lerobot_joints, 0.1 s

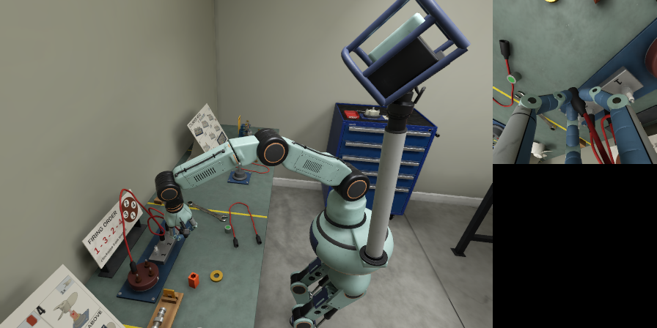R joints -20 49 57 -13 75 20, 589 170 118, -5 -21 -98, 99 8 -7, 13, tips 0 -13 144, 14 7 145, -14 3 144. Torso joints 286. Base. Camera 310 907 857, 6 -86 -50, -100 -8 2
{"j1.pos": -20.0, "j2.pos": 48.7, "j3.pos": 57.5, "j4.pos": -13.1, "j5.pos": 74.6, "j6.pos": 19.5, "grip.pos": 9, "thumb_x.pos": 0.0, "thumb_y.pos": -13.0, "thumb_z.pos": 144.2, "index_x.pos": 14.2, "index_y.pos": 7.5, "index_z.pos": 145.3, "middle_x.pos": -13.9, "middle_y.pos": 3.3, "middle_z.pos": 144.5, "t1.pos": 286.1, "forward.pos": 0.0, "left.pos": 0.0, "turn_left.pos": 0.0}

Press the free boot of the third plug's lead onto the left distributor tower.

{"j1.pos": -23.1, "j2.pos": 48.9, "j3.pos": 56.3, "j4.pos": -15.5, "j5.pos": 68.7, "j6.pos": 27.7, "grip.pos": 0, "thumb_x.pos": 0.0, "thumb_y.pos": -2.5, "thumb_z.pos": 138.6, "index_x.pos": -6.7, "index_y.pos": -2.6, "index_z.pos": 132.5, "middle_x.pos": 6.4, "middle_y.pos": -2.7, "middle_z.pos": 133.3, "t1.pos": 286.1, "forward.pos": 0.1, "left.pos": 0.1, "turn_left.pos": 0.0}
